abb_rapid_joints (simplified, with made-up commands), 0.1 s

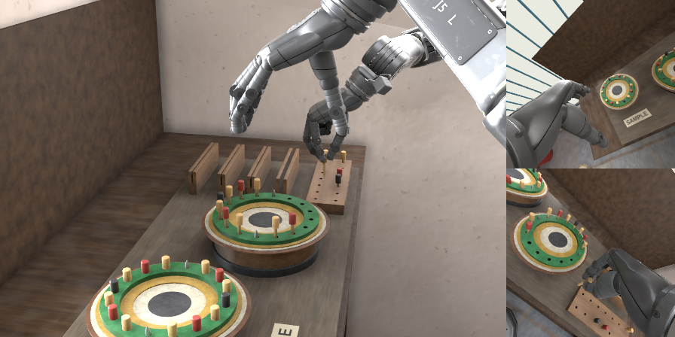R joints 54 55 -70 134 32 -80 68, 392 -168 169, 3 1 -100, 99 12 3, 4, tips 15 36 125, 24 53 126, 6 58 126, -10 41 61, -21 40 55. L joints 71 70 -37 121 75 -95 40, 413 318 395, 0 0 -100, -100 5 0, 96, tips 15 12 123, 21 -106 124, 4 -106 125, -13 -107 122, -28 -104 102. Torso joints 332. Base. Camera 347 998 620, 15 -91 -39, -99 -16 0
T_ROB_R: MoveAbsJ [54.3,55.1,-69.7,133.7,32.4,-80.4,67.8], v10, fine, tool0;
T_ROB_R: g_MoveTo 3.8;
T_ROB_R: Set_thumb [15.0,36.3,124.8];
T_ROB_R: Set_index [24.4,52.7,126.1];
T_ROB_R: Set_middle [6.0,57.5,126.1];
T_ROB_R: Set_ring [-9.9,40.9,61.5];
T_ROB_R: Set_little [-21.4,40.4,55.4];
T_ROB_L: MoveAbsJ [71.1,69.7,-37.5,121.2,75.5,-95.3,40.1], v10, fine, tool0;
T_ROB_L: g_MoveTo 96.0;
T_ROB_L: Set_thumb [15.1,12.0,123.1];
T_ROB_L: Set_index [21.1,-105.7,124.2];
T_ROB_L: Set_middle [4.0,-106.2,125.3];
T_ROB_L: Set_ring [-12.5,-106.9,121.5];
T_ROB_L: Set_little [-28.1,-104.4,102.2];
Set_torso [332.1];
Set_base [0.0,0.0,0.0];

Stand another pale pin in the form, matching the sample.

T_ROB_R: MoveAbsJ [56.6,41.4,-72.3,129.4,29.2,-88.9,71.4], v600, fine, tool0;
T_ROB_R: g_MoveTo 0.0;
T_ROB_R: Set_thumb [15.6,43.1,123.0];
T_ROB_R: Set_index [23.5,49.7,125.1];
T_ROB_R: Set_middle [5.9,54.0,124.7];
T_ROB_R: Set_ring [-10.0,41.1,61.4];
T_ROB_R: Set_little [-21.0,40.3,55.2];
T_ROB_L: MoveAbsJ [70.9,69.8,-37.5,121.3,75.4,-95.1,40.1], v10, fine, tool0;
Set_torso [332.9];
